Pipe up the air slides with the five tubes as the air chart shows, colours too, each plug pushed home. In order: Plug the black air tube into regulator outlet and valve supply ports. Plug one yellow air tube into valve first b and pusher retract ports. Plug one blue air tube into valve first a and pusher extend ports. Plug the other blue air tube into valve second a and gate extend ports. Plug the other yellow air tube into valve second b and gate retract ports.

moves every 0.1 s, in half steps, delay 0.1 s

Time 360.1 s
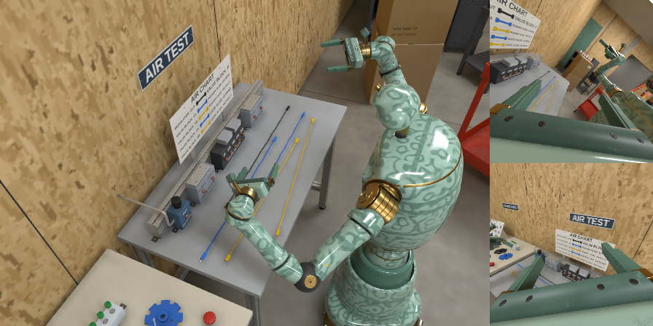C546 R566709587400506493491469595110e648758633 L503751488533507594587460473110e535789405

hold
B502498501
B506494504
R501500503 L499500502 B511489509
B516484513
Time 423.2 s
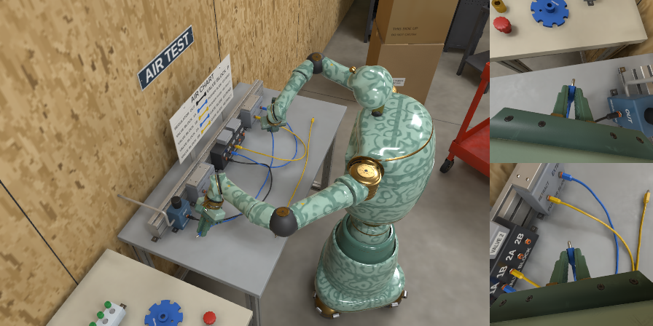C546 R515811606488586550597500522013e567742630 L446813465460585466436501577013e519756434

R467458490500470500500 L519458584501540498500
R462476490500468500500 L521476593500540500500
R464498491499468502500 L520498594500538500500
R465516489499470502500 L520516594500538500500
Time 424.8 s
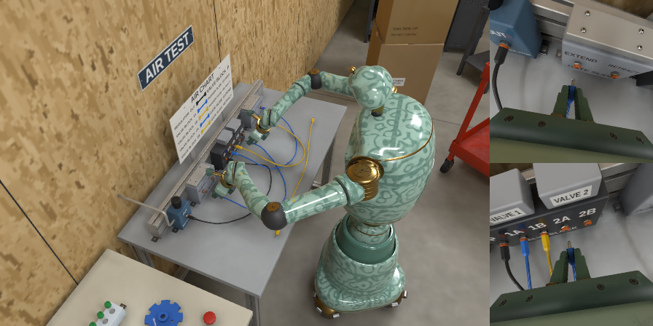C546 R490827600454586522544500590013e568766635 L454829522453586520541500591013e514768448

hold
hold
R489500507 L488500505
R479500513499500502500 L475498511
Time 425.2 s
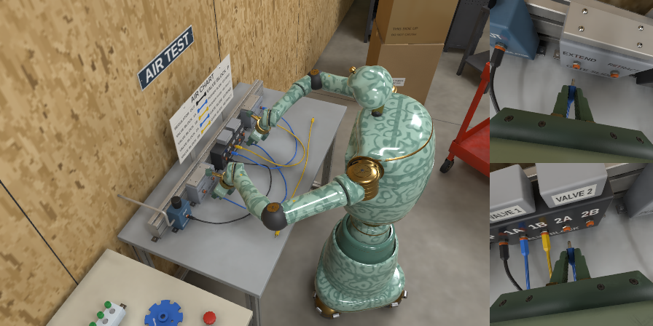C546 R489827599453586522542500591013e568767635 L453830522454586521542500591013e514768448

R478500510 L475498511
R483498509 L482498508
R487498506 L485498505
R488498505 L488498505
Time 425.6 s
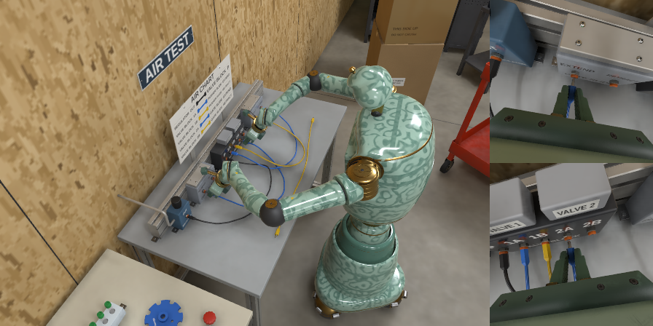C546 R485827602453586521542501591013e567768634 L449830524454586521542500591013e512768452

L492500502
hold
R496500502
hold
L495498501
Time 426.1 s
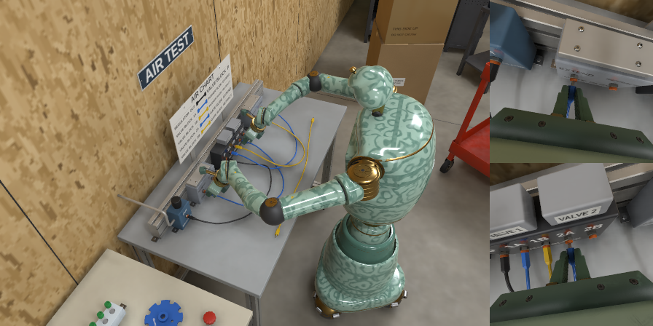C546 R483827602453586521542501591013e567768633 L447830524454586521543500590013e512768453

R490500506 L489500503
R483500509 L483500506
R481500510 L482500508
R481500510 L479500509
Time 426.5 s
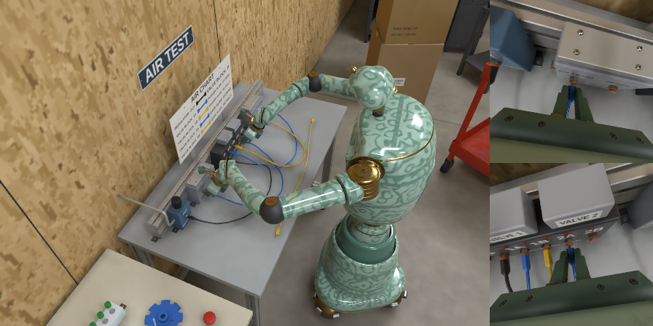C546 R482827603454586521542501591013e566768632 L446830525455587521543500590013e512769455

R481500510 L480500507
hold
hold
R496500502 L496500500
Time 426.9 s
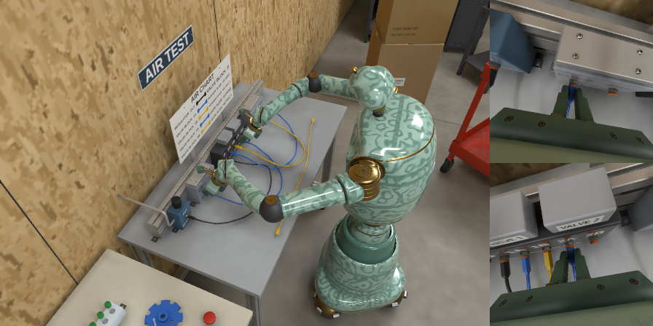C546 R481827603454586521542501591013e566768631 L445830525455587521543501590013e511769456

R503500499 L504500498
R505500499
L504498498
hold
